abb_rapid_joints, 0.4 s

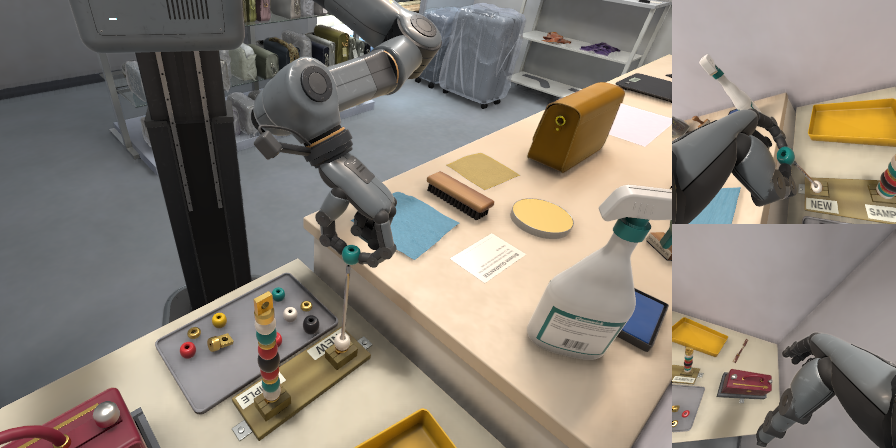R joints 77 64 -36 101 -109 98 -134, 549 -130 551, 0 0 -100, 100 0 0, 96, tips 17 -13 122, 29 106 123, 6 107 125, -18 107 121. L joints 33 55 -50 114 23 -94 114, 578 237 226, 13 -12 -98, -59 -81 2, 10, tips 17 -28 108, 25 -63 109, 6 -45 63, -14 -43 57. Torso joints 792. Base. Camera 977 97 606, -76 22 -61, 24 97 4
T_ROB_R: MoveAbsJ [77.2,64.0,-35.7,100.7,-109.1,98.2,-133.7], vmax, fine, tool0;
T_ROB_R: g_MoveTo 96.0;
T_ROB_R: Set_thumb [16.8,-12.7,121.9];
T_ROB_R: Set_index [29.1,106.0,123.5];
T_ROB_R: Set_middle [5.6,107.0,124.6];
T_ROB_R: Set_ring [-18.0,106.8,121.1];
T_ROB_L: MoveAbsJ [33.0,55.1,-50.5,114.5,22.7,-93.6,113.8], vmax, fine, tool0;
T_ROB_L: g_MoveTo 9.5;
T_ROB_L: Set_thumb [17.4,-27.9,107.5];
T_ROB_L: Set_index [25.4,-62.8,108.7];
T_ROB_L: Set_middle [5.6,-45.0,62.9];
T_ROB_L: Set_ring [-13.6,-42.9,56.7];
Set_torso [792.5];
Set_base [0.0,0.0,0.0];

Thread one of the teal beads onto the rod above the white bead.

T_ROB_L: MoveAbsJ [32.9,54.0,-51.4,113.0,21.6,-92.7,114.1], vmax, fine, tool0;
T_ROB_L: g_MoveTo 0.0;
T_ROB_L: Set_thumb [19.0,-33.0,105.5];
T_ROB_L: Set_index [25.5,-57.3,106.6];
T_ROB_L: Set_middle [5.6,-45.0,62.8];
T_ROB_L: Set_ring [-13.5,-43.0,56.7];
